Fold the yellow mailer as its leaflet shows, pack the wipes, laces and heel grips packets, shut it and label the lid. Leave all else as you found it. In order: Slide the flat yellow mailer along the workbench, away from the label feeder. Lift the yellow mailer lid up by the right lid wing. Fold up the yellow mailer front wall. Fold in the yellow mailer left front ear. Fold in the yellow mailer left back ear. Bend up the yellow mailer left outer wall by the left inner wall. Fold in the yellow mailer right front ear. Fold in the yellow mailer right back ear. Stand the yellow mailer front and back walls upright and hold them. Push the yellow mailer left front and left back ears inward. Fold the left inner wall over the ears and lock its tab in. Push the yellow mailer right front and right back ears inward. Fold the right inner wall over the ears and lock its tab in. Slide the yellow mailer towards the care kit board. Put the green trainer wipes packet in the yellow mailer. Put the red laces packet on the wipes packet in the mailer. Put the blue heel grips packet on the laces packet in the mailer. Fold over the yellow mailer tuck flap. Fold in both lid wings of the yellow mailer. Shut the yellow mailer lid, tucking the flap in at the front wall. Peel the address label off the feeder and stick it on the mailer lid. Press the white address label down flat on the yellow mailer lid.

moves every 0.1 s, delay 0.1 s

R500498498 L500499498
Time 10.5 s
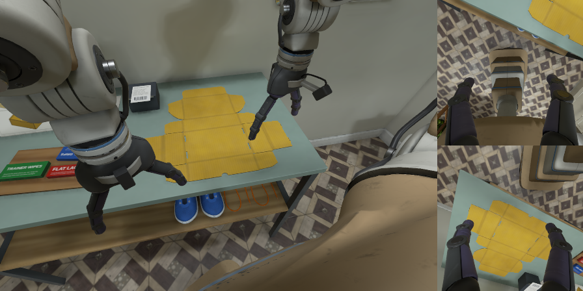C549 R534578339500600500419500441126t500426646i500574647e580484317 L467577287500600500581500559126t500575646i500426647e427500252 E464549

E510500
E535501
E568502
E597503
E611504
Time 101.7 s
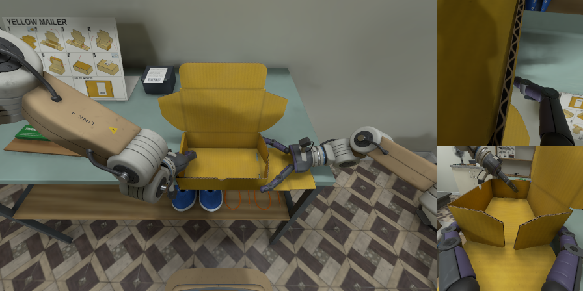C550 R529618334402520502502498600126t500411637i500589638e603574282 L473616340514563577402519502003t500512642i500492643e429530303 E500550

Rt500498498i500502498 L501502498500500509500t500483492i500531480
L501503499500499509500t500487494i500523486
Rt500497498i500503498 L501503499499499509500t500495498i500508496
L500504499499499508500t500505503i500497503
Rt500499499 L500503499500500505500t500498500i500506499
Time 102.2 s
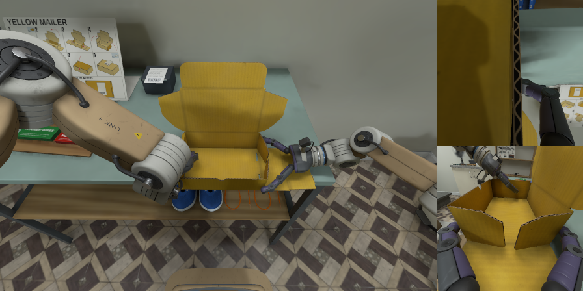C550 R529618334402520502502498600126t500408635i500591636e603574283 L473617341503564577400503502004t500513643i500492643e438532303 E500550

L500501499500500502500t500489496i500518492
Rt500501500 L499498498t500478489i500531481
L499497498t500485493i500522488
Lt500490496i500514493
Lt500493498i500510496
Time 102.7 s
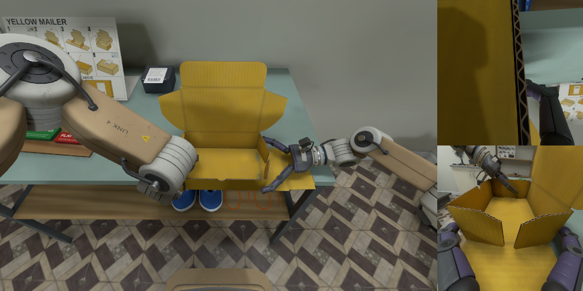C550 R529618334402520502502498600126t500408634i500592635e603574282 L473617340501564577400500502003t500514644i500494644e441532302 E500550

Lt500491497i500513495
Lt500488495i500516492
hold
L499499498t500487494i500518491
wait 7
L499499499500500496500
L499498499500500492500
L498498498500500491500
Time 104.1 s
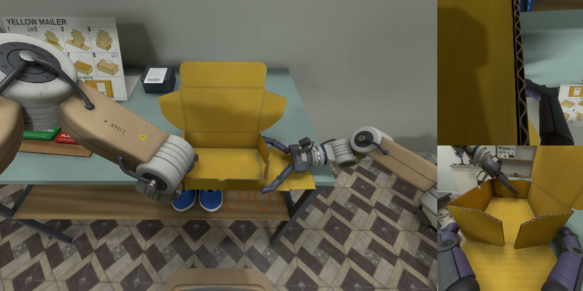C550 R529618334402520502502498600126t500408634i500592635e603574282 L473617340503564577400503501004t500514644i500493645e439532303 E500550

L498497498500500491500
L498498498500500490500
L498497498500500490500e470502500
L499497498t500484493i500523487
Lt500481491i500527483
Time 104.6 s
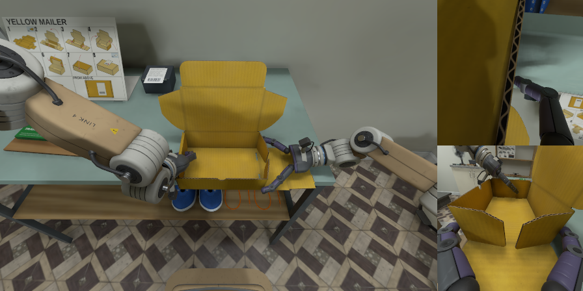C550 R529618334402520502502498600126t500408634i500592635e603574282 L473617340513563576402520501004t500513644i500493645e428533303 E500550

Ri500499500 Lt500479489i500531479
L500498498500500499500t500476487i500535476
L499498498t500474484i500538471
Lt500473483i500540469
Lt500473484
